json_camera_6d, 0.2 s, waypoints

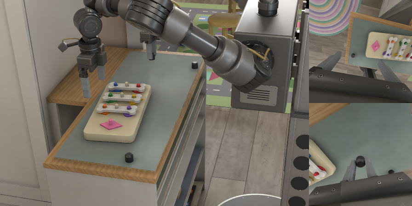R -11 -203 2160, 4 86 51, 43 -47 77, 27. L -189 -57 1619, 4 86 51, 29 -49 82, 110. Base. Camera 1024, -4 -86 -51
{"right": {"position": [-0.011, -0.203, 2.160], "rotation": [-0.900, -0.192, 0.392, 0.435, -0.472, 0.767], "gripper": 0.027}, "left": {"position": [-0.189, -0.057, 1.619], "rotation": [-0.958, -0.114, 0.264, 0.285, -0.494, 0.821], "gripper": 0.110}, "base": [0.000, 0.000, 0.000]}

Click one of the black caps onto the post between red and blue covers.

{"right": {"position": [-0.043, -0.181, 2.107], "rotation": [-0.897, -0.200, 0.395, 0.441, -0.471, 0.764], "gripper": 0.017}, "left": {"position": [-0.189, -0.056, 1.620], "rotation": [-0.958, -0.114, 0.264, 0.286, -0.495, 0.821], "gripper": 0.110}, "base": [0.000, 0.000, 0.000]}
